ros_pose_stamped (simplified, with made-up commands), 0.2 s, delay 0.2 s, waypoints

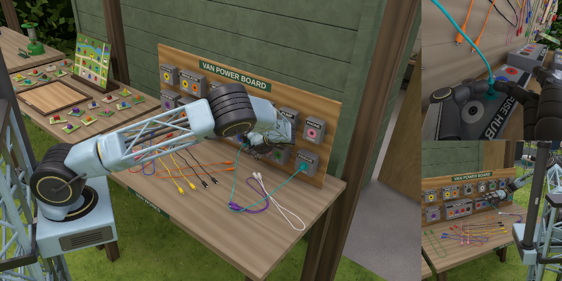R 773 308 109, -18 78 -60, -27 54 80, 6, tips 0 -18 157, 30 94 176, 0 12 160, -30 94 176. Base. Camera 178 -888 985, 29 79 -54, 94 -34 1
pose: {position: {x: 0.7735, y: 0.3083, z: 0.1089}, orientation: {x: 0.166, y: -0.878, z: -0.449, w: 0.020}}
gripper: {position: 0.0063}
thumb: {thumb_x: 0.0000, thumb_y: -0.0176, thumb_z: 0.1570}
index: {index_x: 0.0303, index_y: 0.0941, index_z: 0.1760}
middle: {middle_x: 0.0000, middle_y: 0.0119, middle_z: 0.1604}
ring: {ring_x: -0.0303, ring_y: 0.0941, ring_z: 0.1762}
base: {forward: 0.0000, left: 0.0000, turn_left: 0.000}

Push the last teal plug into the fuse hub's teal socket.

pose: {position: {x: 0.7751, y: 0.3097, z: 0.1090}, orientation: {x: 0.172, y: -0.876, z: -0.451, w: 0.015}}
gripper: {position: 0.0000}
thumb: {thumb_x: 0.0000, thumb_y: 0.0034, thumb_z: 0.1429}
index: {index_x: 0.0303, index_y: 0.0942, index_z: 0.1759}
middle: {middle_x: 0.0000, middle_y: -0.0221, middle_z: 0.1323}
ring: {ring_x: -0.0303, ring_y: 0.0942, ring_z: 0.1761}
